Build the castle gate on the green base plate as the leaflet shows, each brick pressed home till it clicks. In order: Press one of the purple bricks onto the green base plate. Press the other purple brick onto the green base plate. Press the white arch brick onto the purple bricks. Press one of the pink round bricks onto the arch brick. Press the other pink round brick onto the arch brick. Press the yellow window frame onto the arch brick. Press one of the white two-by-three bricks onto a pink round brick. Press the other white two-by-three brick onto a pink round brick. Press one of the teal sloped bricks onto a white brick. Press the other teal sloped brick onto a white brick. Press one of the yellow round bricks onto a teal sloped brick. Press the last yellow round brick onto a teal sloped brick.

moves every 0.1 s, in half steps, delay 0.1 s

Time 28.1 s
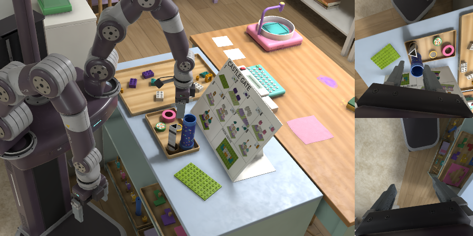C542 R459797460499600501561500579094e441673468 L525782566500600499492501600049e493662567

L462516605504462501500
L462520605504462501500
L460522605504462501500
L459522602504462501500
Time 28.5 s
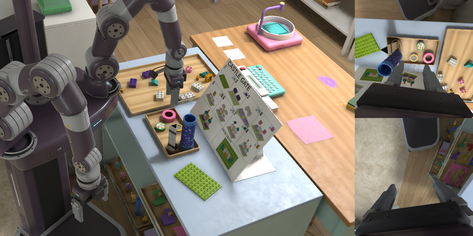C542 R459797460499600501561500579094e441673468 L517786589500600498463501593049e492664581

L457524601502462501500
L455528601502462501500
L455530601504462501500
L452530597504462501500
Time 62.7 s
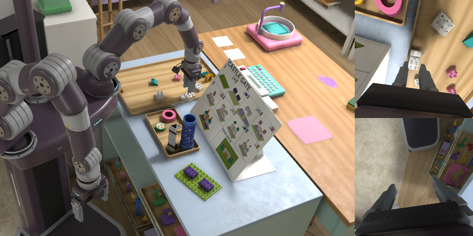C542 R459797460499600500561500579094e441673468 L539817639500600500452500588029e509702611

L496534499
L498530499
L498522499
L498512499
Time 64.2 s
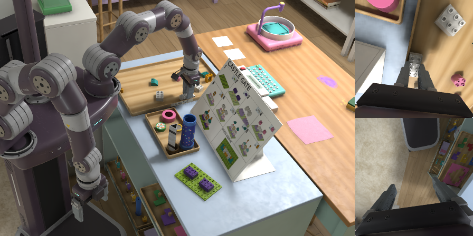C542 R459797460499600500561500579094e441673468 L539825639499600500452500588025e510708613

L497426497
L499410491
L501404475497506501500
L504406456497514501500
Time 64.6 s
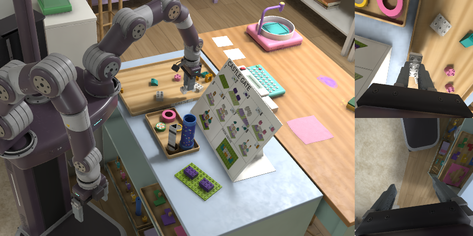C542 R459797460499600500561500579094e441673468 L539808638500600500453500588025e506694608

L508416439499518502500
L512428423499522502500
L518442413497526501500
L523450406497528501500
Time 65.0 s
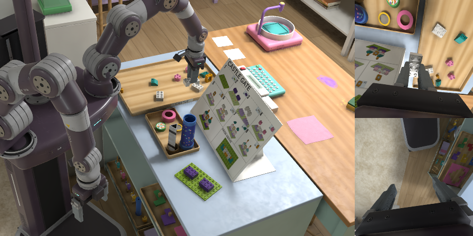C542 R459797460499600500561500579094e441673468 L542792624500600501466499594025e504680595

L528458404498528499500
L531466403498530499500
L535472402497530501500
L538478401497530501500
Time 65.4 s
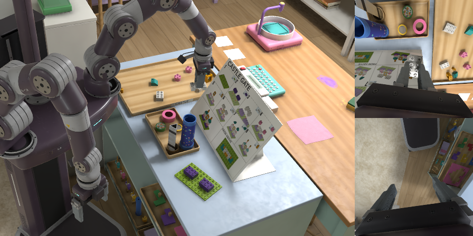C542 R459797460499600500561500579094e441673468 L548783603500600501488499599025e505675583

L538484401498532499500
L536488398498532499500
L535494398498532499500
L533498397498532499500
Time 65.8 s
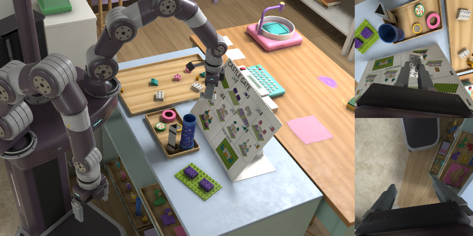C542 R459797460499600500561500579094e441673468 L556781584499600501508499600025e507674574

L526504397498532499500
L518510396498530499500
L508516394498530499500
L497522396498530499500
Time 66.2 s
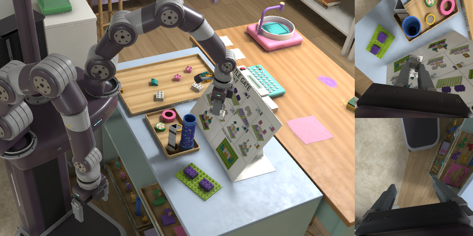C542 R459797460499600500561500579094e441673468 L563782559499600501534500594025e512678560

L483532399498530499500
L470538403498530499500
L463546411498528499500
L458556418498526499500
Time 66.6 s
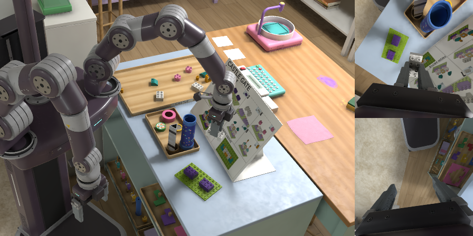C542 R459797460499600500561500579094e441673468 L559790538499600501554500584025e513682548

L457568426498524499500
L460574438498522499500
L470574456498516499500
L478568474498510499500
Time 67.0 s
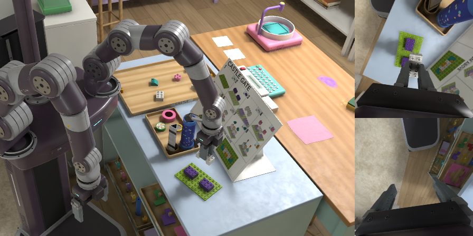C542 R459797460499600500561500579094e441673468 L550805523499600501567500574025e515691538

L488556487
L492542493498502499500
L496526499
L497514501
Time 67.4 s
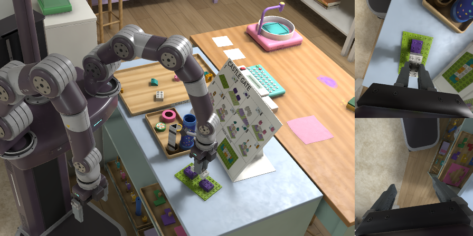C542 R459797460499600500561500579094e441673468 L548815520499600500570500572025e517697535

hold
L498500499
L498498499
hold
hold
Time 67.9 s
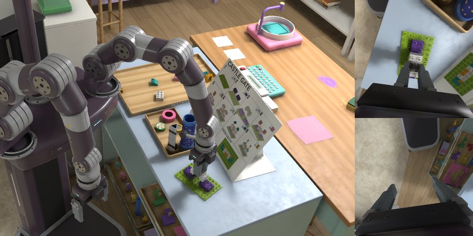C542 R459797460499600500561500579094e441673468 L548817520500600500570500572025e518699535

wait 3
L498502499500502500500
L498506499
L500510500
L499512502
L497512501
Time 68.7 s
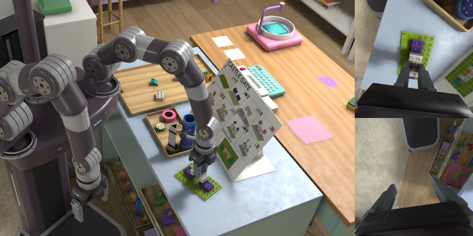C542 R459797460499600500561500579094e441673468 L548819520499600500571500571025e518701535

L497512501
L497516501
L497518501
L497520501
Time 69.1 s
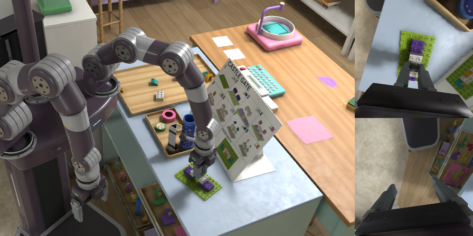C542 R459797460499600500561500579094e442673468 L548821520500600500570500571025e519702534

L497522501
L497524501
hold
hold
L500498500
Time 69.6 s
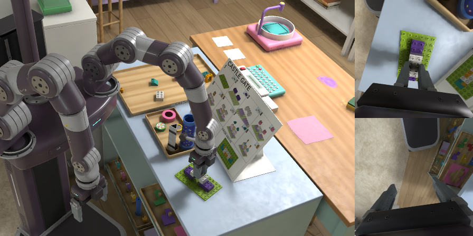C542 R458797460499600500561500579094e442673468 L548821520500600500570500571025e519702534

L497496501
hold
L495496502500502500524
hold
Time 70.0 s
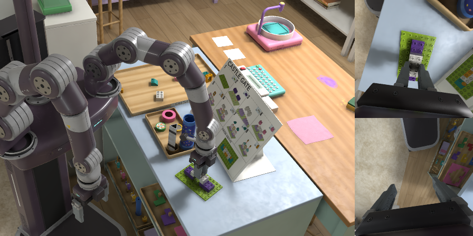C542 R459797460499600500561500579094e441673468 L549821520500600500571500571025e519701534

hold
L498498499
hold
hold
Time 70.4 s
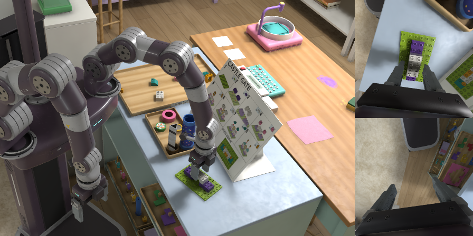C542 R459797460499600500561500579094e441673468 L548820520500600500571500570049e519701534

hold
L497474501
L497450501
L498428506
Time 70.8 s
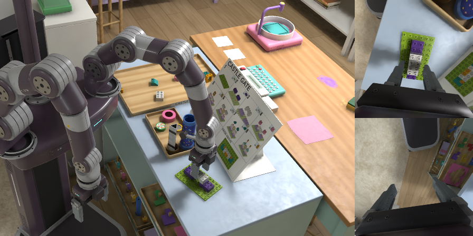C542 R459797460499600500561500579094e441673468 L548815520500600500571500570049e517697535

L497412514
L495404526
L491406540
L491414558502498501500
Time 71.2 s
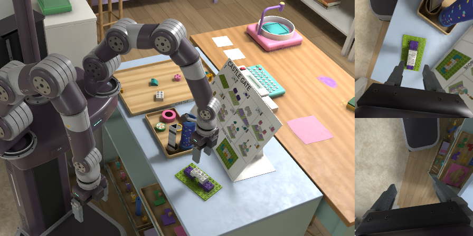C542 R459797460499600501561500579094e441673468 L547795526500600499571500570049e509681542

L489426575
L486442587
L485454595
L483468601
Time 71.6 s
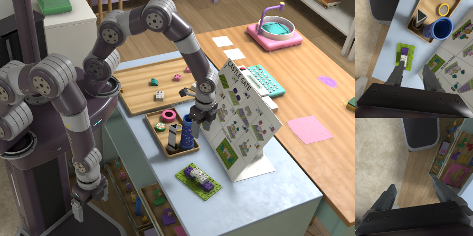C542 R459797460499600501561500579094e441673468 L545782544500600499571500571049e501671554

L484480605
L483492607
L483498607502498501500
L484504605
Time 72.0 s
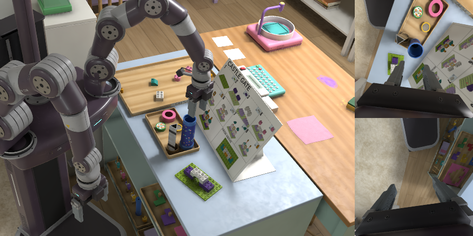C542 R459797460499600501561500579094e441673468 L542780566500600499570501571049e498668565

L484508605
L483514607
L483518607
L484520605
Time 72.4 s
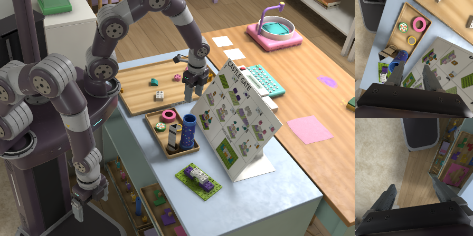C542 R459797460499600500561500579094e441673468 L539782586500600499570501571049e498669574

L482522604
L483526602504498501500
L483528602
L484530603
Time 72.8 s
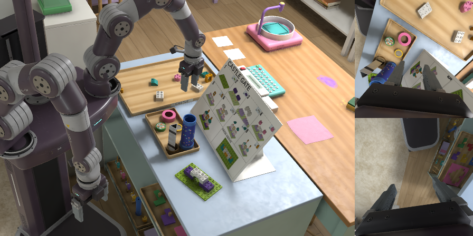C542 R459797460499600500561500579094e441673468 L536788608499600499569501572049e500674587

L484532603
L483534601
L484536599
L484538599503498499500
